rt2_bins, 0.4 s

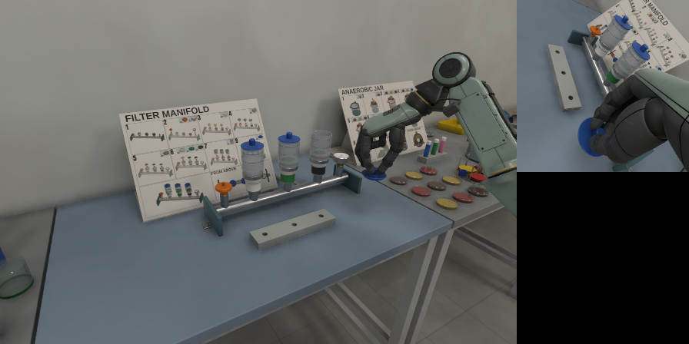R 455 -103 156, 0 0 -100, 95 30 0, 5, tips 20 42 149, 31 66 149, 8 67 150, -13 50 68. Camera 293 628 473, 53 -73 -43, -81 -58 0

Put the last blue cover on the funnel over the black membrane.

0 175 123 178 129 128 98 255 128 128 128 128 128 128 128 128 128 128 129 128
